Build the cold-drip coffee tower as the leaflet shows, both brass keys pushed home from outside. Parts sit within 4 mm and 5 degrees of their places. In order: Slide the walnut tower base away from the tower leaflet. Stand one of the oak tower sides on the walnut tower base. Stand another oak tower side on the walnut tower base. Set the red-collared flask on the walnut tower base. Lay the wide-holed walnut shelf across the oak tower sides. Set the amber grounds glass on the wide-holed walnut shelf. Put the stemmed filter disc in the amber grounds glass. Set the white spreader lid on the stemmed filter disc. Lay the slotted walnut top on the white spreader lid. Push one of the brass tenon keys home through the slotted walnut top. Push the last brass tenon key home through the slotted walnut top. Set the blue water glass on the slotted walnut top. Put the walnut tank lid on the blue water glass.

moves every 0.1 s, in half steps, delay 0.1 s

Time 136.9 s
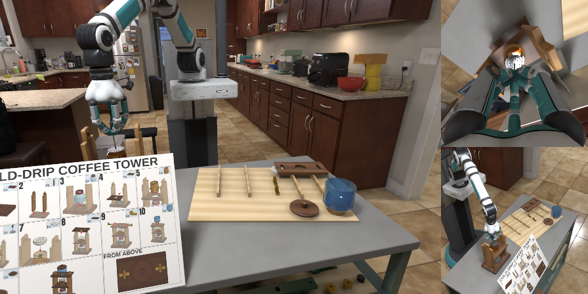C522 R418557430500600500518500402007t500489645i511496645m507509645r493510645l489496645e445452519

hold
hold
Ri475509481
R503498502
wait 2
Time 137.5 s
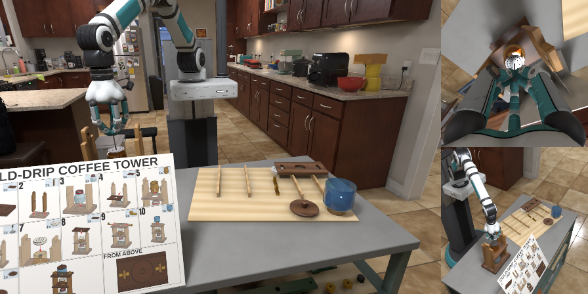C522 R418557430500600500518500402007t500489645i511496645m507509645r493510645l489496645e445452519

hold
R501508503
R499518504
R499524504
R499526502
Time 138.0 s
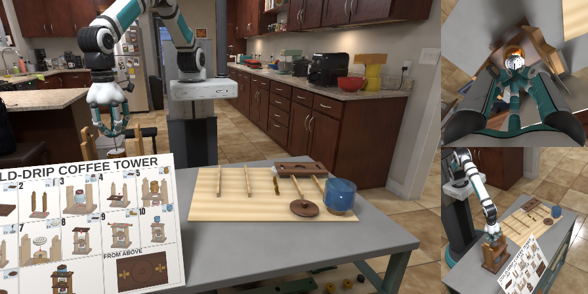C522 R418559430500600500518500402007t500489645i511496645m507509645r493510645l489496645e445452518

R501534503
R501540503
R501542503
R500538500i476509482m482476476
